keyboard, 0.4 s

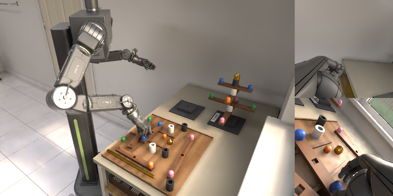R -21 679 830, -2 100 0, 94 2 -35, 24, tips 14 19 105, 20 56 105, 4 56 106, -8 37 47, -19 35 42. L 21 542 1415, 65 51 -57, -58 -15 -80, 81, tips 13 10 103, 18 -89 104, 3 -90 105, -11 -90 102, -24 -88 86. Base. Camera 742, 0 49 87, 100 1 0

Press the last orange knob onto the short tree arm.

R> d58 r7 w20 q3 l1 z14 thumb -1 -2 0 index 0 4 0 middle 1 4 0 ring 0 -3 6 little 1 -1 6
